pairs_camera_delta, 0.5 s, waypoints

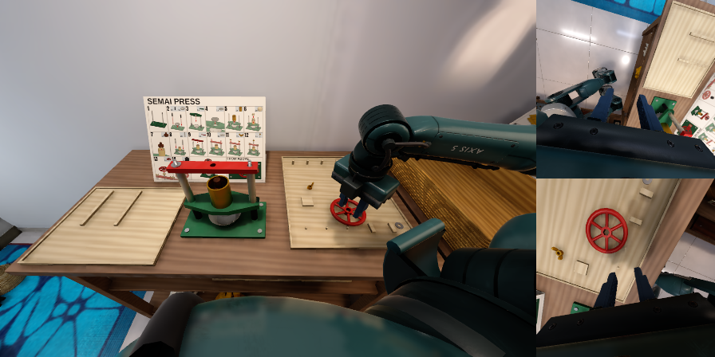R 198 68 429, 9 69 72, 56 56 -61, 31. L -368 70 168, 0 74 67, 1 -67 74, 42. Base. Head -24 42. Camera 466, 0 -74 -67

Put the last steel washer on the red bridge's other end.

R: position x=+184 y=+33 z=+60 rotation rx=-3.0 ry=+14.4 rz=+20.6 grip=+4 | L: position x=+0 y=+0 z=+0 rotation rx=+0.0 ry=-0.1 rz=+0.1
